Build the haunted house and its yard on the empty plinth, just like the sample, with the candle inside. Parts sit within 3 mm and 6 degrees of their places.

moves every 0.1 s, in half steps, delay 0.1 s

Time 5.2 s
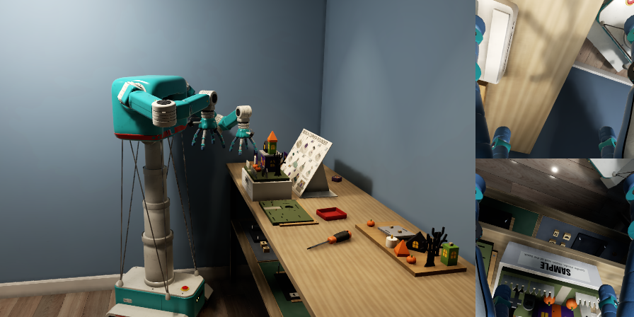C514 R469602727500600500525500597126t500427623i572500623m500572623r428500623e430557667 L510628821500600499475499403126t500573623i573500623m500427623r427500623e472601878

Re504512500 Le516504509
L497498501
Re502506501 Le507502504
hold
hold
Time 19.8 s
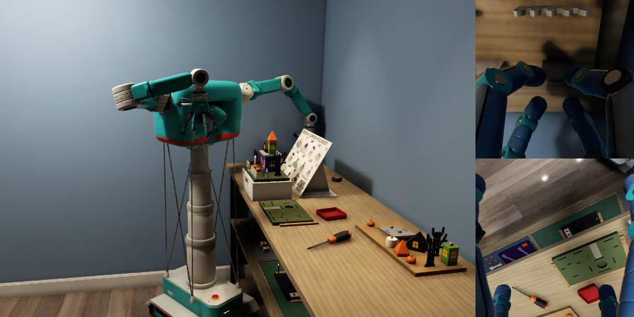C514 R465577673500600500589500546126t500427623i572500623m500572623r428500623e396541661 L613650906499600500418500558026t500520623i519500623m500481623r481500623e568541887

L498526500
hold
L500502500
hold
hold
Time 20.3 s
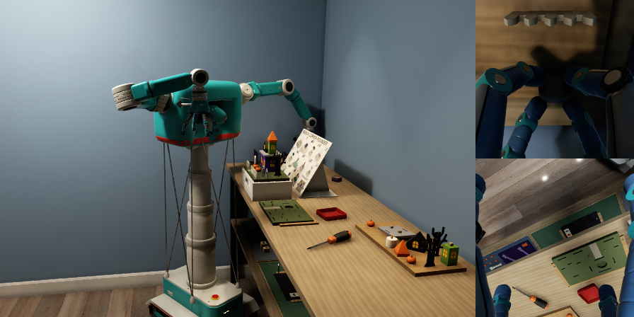C514 R465577673500600500589500546126t500427623i572500623m500572623r428500623e396541661 L613655906500600500418500558026t500520623i519500623m500481623r481500623e569547886

Lt500496500i496500500m500504500r504500500
Lt500495500i495500500m500505500r505500500
Lt500495500i495500500m500505500r505500500
Lt500495500i494500500m500506500r506500500
Lt500495500i495500500m500505500r505500500
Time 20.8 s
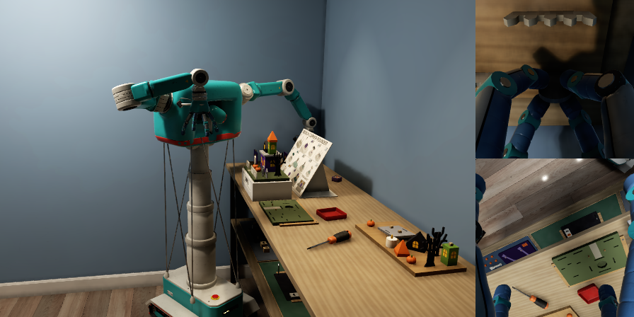C514 R465577673500600500589500546126t500427623i572500623m500572623r428500623e396541661 L612655906500600500418500558017t500515623i515500623m500485623r485500623e569547886

Lt500495500i494500500m500506500r506500500
Lt500495500i494500500m500506500r506500500
Li494500500m500506500r504500500
Lt500497498i495500497m500505497r505500497
Lt500493495i489500493m500511493r511500493
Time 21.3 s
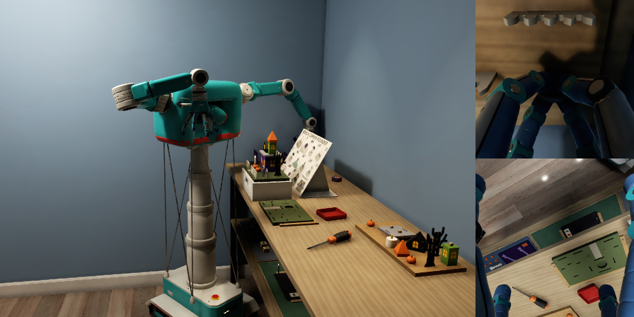C514 R465577673500600500589500546126t500427623i572500623m500572623r428500623e396541661 L613655906500600500418500558007t500510624i510500625m500490625r490500625e569547886

Lt500490493i484500489m500516489r516500489
Li485500490r515500491
L500494500i486500491m500514491r514500492
L498476500r513500492
L499452496500504500500
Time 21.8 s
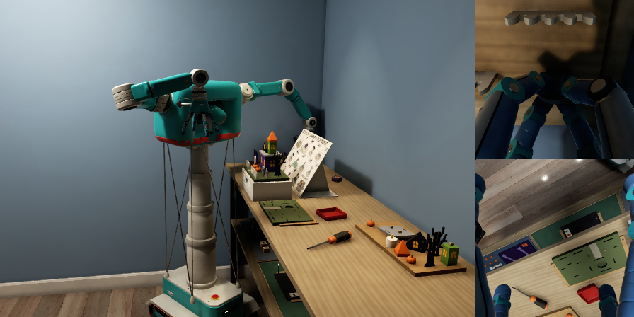C514 R465577673500600500589500546126t500427623i572500623m500572623r428500623e396541661 L613654906500600500418500558004t500509622i509500623m500491623r491500623e569547886

L497432481500518500500
L493422461500534500500
L491418444500548500500
L490418434498556500500
L485416426500558502500
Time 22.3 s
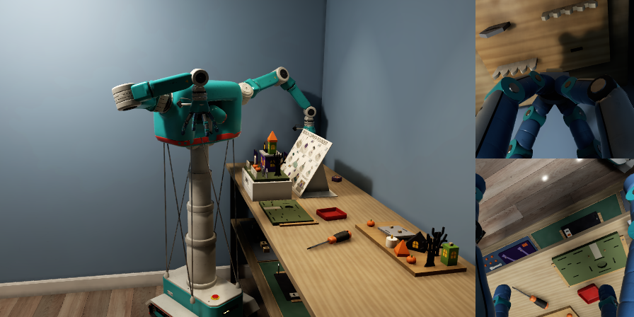C514 R465577673500600500589500546126t500427623i572500623m500572623r428500623e396541661 L611635896500600500438500579004t500509622i509500623m500491623r491500623e562531890

L482414423500558502500e461448509
L481412419500558500500
L480408417500558500500
L478406414498556501500
L476406416500554502500
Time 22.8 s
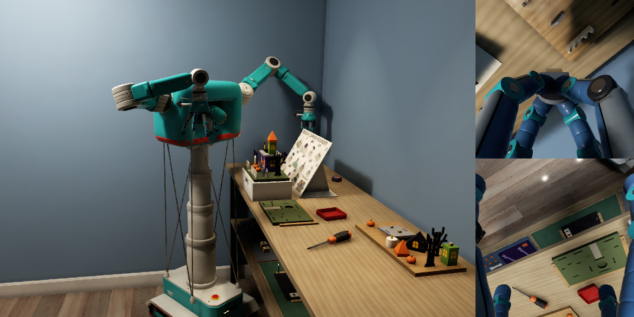C514 R465577673500600500589500546126t500427623i572500623m500572623r428500623e396541661 L606611875501600500489500599004t500509622i509500623m500491623r491500623e550517893

L476406416500554502500
L474408415500552502500
L473416417498548501500
L473426417498546500500
L469452410500548500500
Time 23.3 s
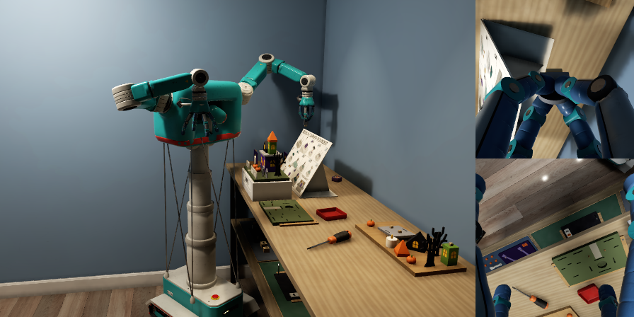C514 R465577673500600500589500546126t500427623i572500623m500572623r428500623e396541661 L599587852501600500537500593004t500509622i509500623m500491623r491500623e544513894

L465478401500552502500
L463494392500554502500
L458500387500556502500
L455500382500558502500
L453500381498556500500
